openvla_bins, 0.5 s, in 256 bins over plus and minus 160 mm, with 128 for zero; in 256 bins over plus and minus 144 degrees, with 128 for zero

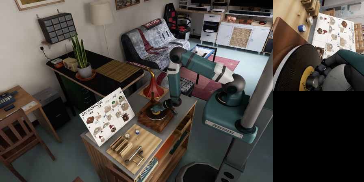R 162 158 1371, -6 24 97, -98 16 -10, 20, tips 15 28 124, 24 64 126, 6 62 125. Base. Camera 1107, -7 -79 -60

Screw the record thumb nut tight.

128 128 128 122 133 131 13 128 128 128 128 127 128 128 128 128 128 128 128
